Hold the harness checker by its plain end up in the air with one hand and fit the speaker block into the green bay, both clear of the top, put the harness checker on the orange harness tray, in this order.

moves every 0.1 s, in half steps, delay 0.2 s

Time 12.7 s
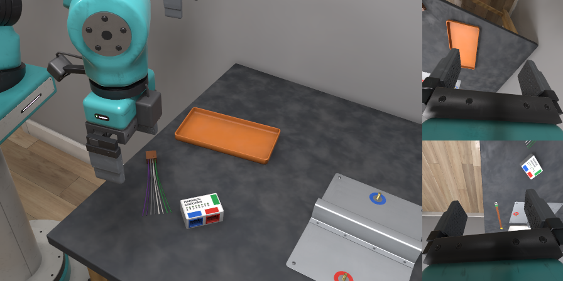C541 R476605363500600500530500595094 L487609489500600500531500595094

hold
R500500500500482500500 L502510480499496497500
R500500500500456500500 L506524448498490492500
R500500500500434500500 L509536422497486489500
R500500500500418500500 L509542409498486487500
R500500500500410500500 L511544406497484485500
R500500500500408500500 L509546405497482485500
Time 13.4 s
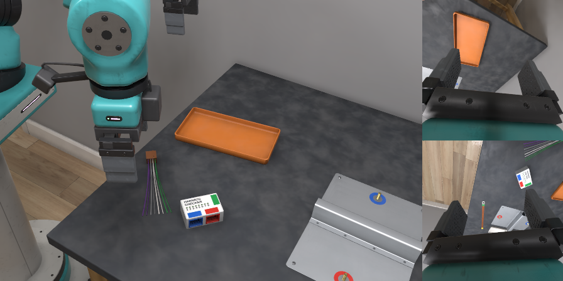C541 R476605363500600500484500599094 L489617474507600499522500598094

R500500500500414500500 L509546405497484485500
R500500500500428500500 L511544406497484485500
R504508497501446498500 L511544406497484485500
R511524492504462497500 L510546403497482485495
R515538490504470497500 L510544403499482486500
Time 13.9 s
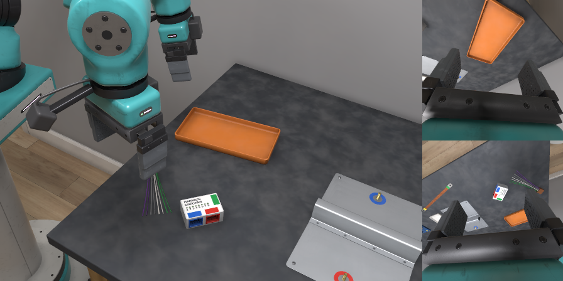C541 R476605363500600500424500565094 L491628451520598499507499600094

R517544489505468496488 L510544403500484484491
R517544489506466497500 L511544406500484484500
R518544487506468497476 L511544406499484486495
R520546488506468497500 L511544406502484485500
R519544490508466498483 L511544406502484485495
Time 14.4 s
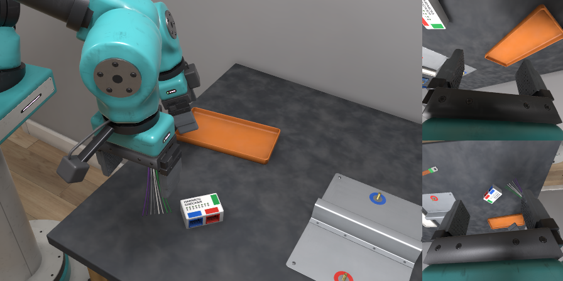C541 R480616360502600505407500538080 L493640425533594503491500600080

R517546489507466499500 L511544406502482485500
R516544488505468498485 L510542407502482485500
R517544489507468499500 L509540414503486486500
R518544487507466499500 L507536426502488488500
R515542490507468499500 L505524450502492492500
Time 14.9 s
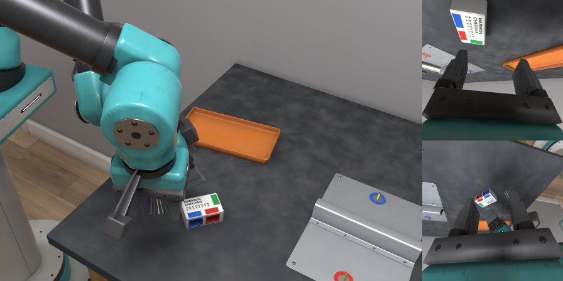C541 R485628357501599512400500507046 L496652399544589512475500597074

R514534492504474500500 L502508480
R510524494502484501500
R504508497502494501500 L500498500498500499500
hold
hold
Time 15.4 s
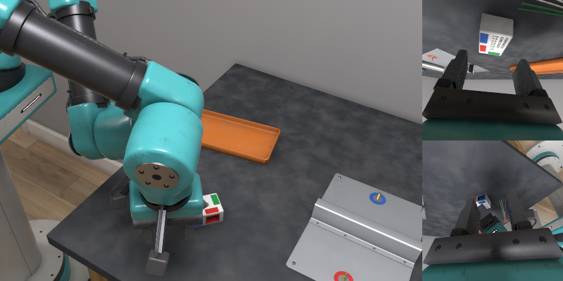C541 R489637355497599517401500483046 L497656390548587515471500596074

L500504500
L502524501
L502546501
L502558501
L502554501
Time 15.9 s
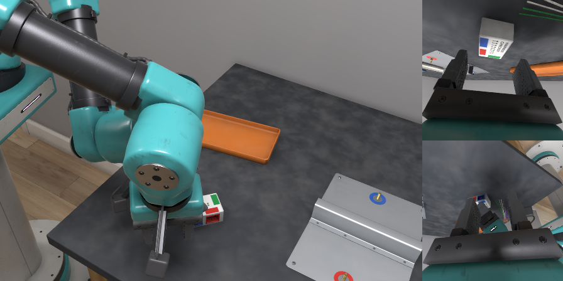C541 R489637355497598517401500483046 L497660390548587515470500596074

L502542501
L500526500
L498514499
hold
hold
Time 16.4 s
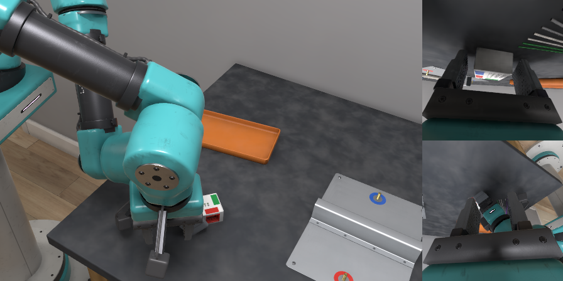C541 R489637355497598517401500483046 L497671390548587515470500595074

L500498500500500500460
L500498500500500500460
L500500500500500500460
hold
hold
hold
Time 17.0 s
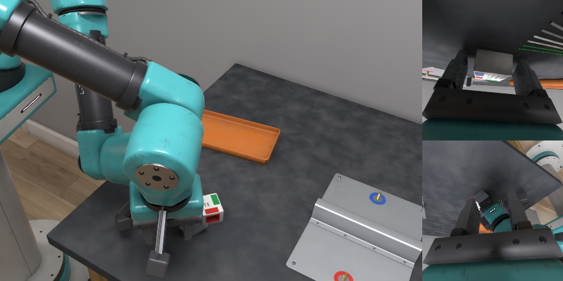C541 R489637355497598517401500483046 L497671390548587515470500595074

L500500500500500500460
L500500500500500500460
L500500500500500500490
L500500500500500500490
L500500500500500500490
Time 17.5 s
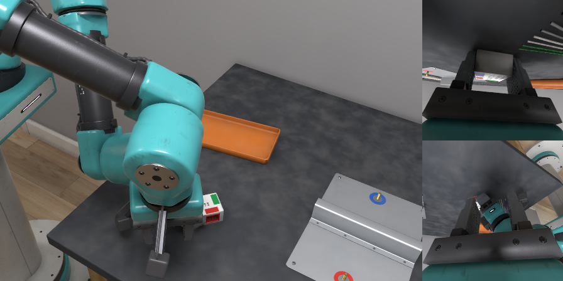C541 R489637355497598517401500483046 L497671390548587515470500596050

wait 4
L501470503
R499502506 L501442507500504500500
R492510535 L501428530500512500500
R485520565 L504428559500520500500
R482526586 L505442583500528500500
R479530596 L505460594502534501500
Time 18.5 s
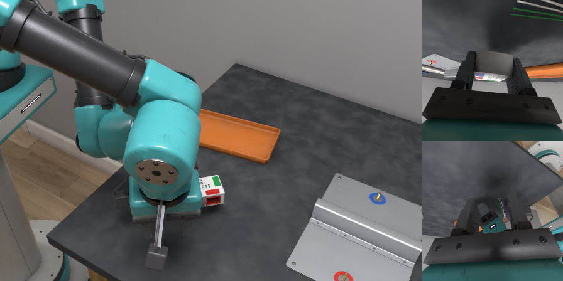C541 R487639360497598517401500483046 L497659395549587511477500597050

R479530600 L505470599502536501500
R477528599 L505474599500536500500
R480528599 L507480600500536500500
R479530600 L505482603500538500500
R478532598 L505484599500536500500
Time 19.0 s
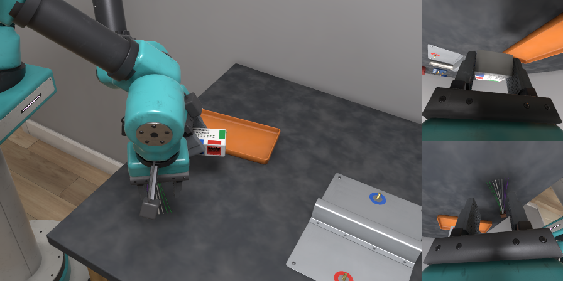C541 R482647387497598517401500483046 L498649421550586495510500600050

R479534600 L506482601500536500500
R478538598 L505482599500536500500
R479538596 L503480598500534500500
R483534580 L501484576501528503500
R487528566 L502488554502520501500
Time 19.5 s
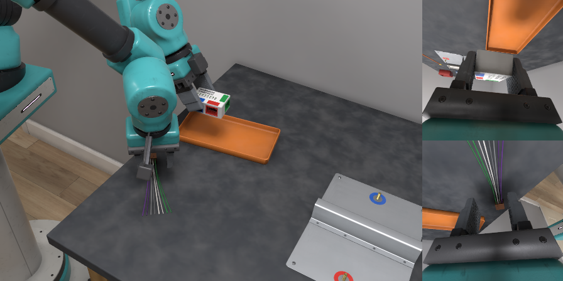C541 R475657417497599517401500483046 L500643451545586477546500589050

R491516536 L503494527500510500500
hold
R500500500 L500498500
hold
L500500500
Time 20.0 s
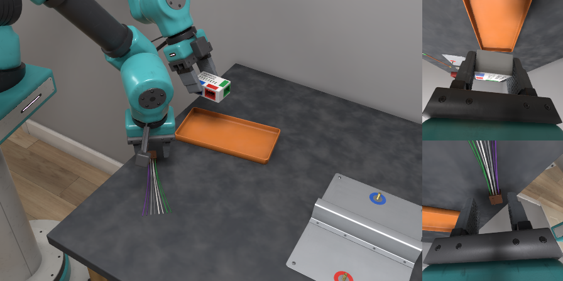C541 R473661426497598517401500483046 L500642458542587473555500584050

hold
R497510501
R495526502500498500500
R495536502
R497538501
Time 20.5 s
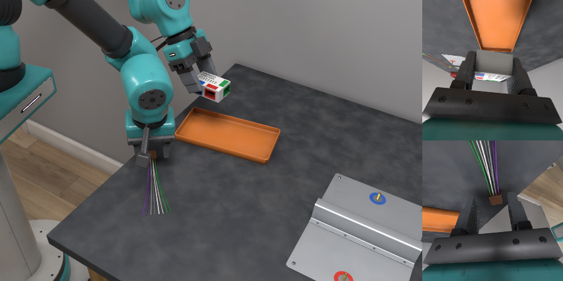C541 R473663426497598517401500483046 L500642459542587473554500584050

R497534501
R500524500
R500512500
hold
hold
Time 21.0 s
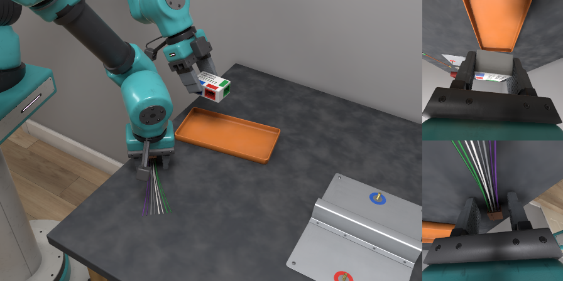C541 R473671426497598517402500482046 L500642458542587473554500584050

R500500500500498500460
R500500500500498500460
R500500500500500500460
R500500500500500500466
hold
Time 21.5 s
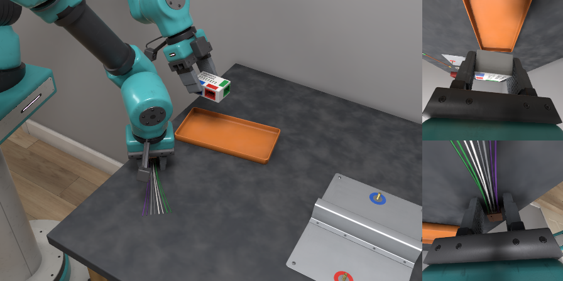C541 R472672426496598517402500482029 L500642459542587473554500584050

hold
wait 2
R500474500
R504446500500498500500
R522428498500490500500
R541422495500480500500
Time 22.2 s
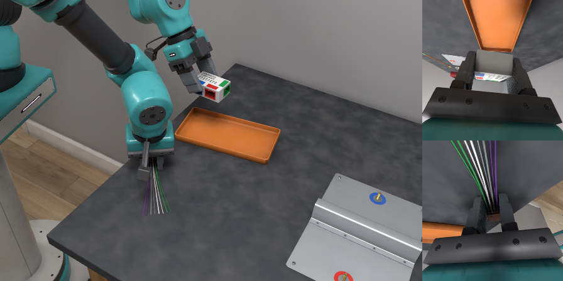C541 R472670426496598517402500482023 L500642458542587473554500584050

R556434494500472500500
R565452495500468500500
R569462495500466500500
R567468494500466500500
R566474493500466500500
